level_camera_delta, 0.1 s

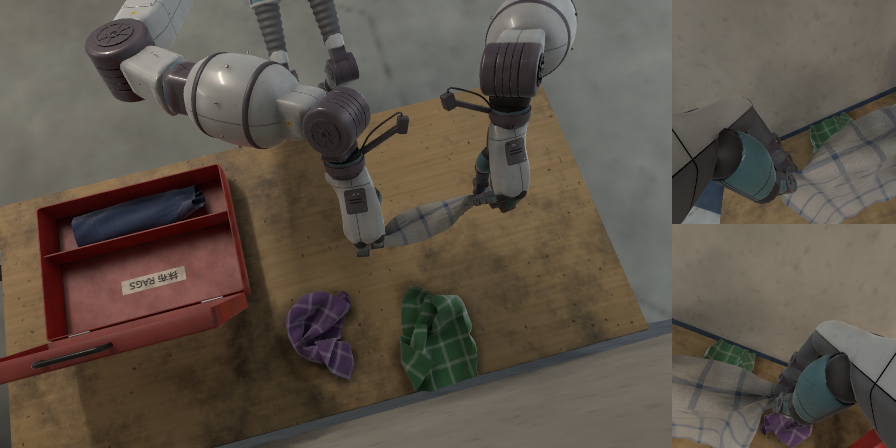R 31 893 258, 10 100 1, 9 0 -100, 0, tips 21 50 154, 29 68 155, 6 63 155. L 245 895 329, -10 99 -4, -34 0 94, 0, tips 22 -47 154, 31 -63 155, 6 -62 154. Base. Camera 2020, -3 96 29, 100 4 0

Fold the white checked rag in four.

R491519478500500500501t504532485i500479490m500489494 L491519478500499499500t503464484i497523490m500509495 B500500500
